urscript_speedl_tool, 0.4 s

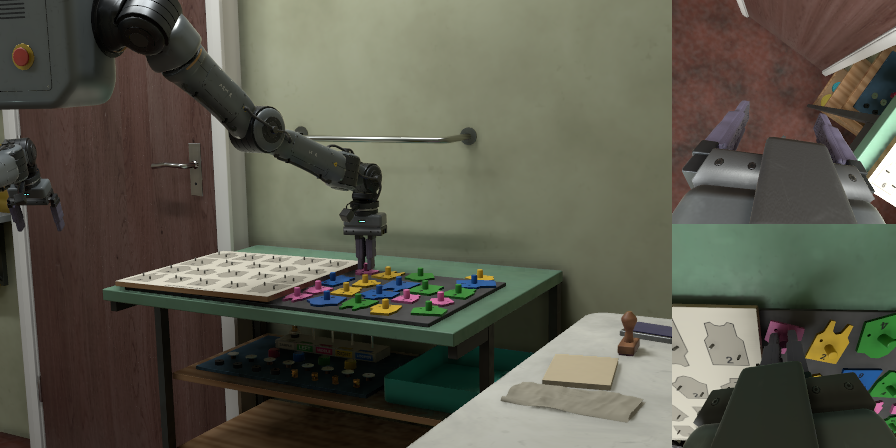R 58 471 2316, 0 100 0, 94 0 -34, 13. L -757 372 2449, 6 91 42, 99 0 -13, 94. Base. Camera 503, 0 16 99, 100 3 0

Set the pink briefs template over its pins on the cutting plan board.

speedl(in_tool([-0.002, 0.004, -0.010, 0.00, 0.00, 0.00]), a=5) # right
rq_move(255) # right
speedl(in_tool([0.000, 0.000, 0.000, 0.00, 0.00, 0.00]), a=5) # left
rq_move(0) # left
set_base([0.000, 0.000, 0.000])
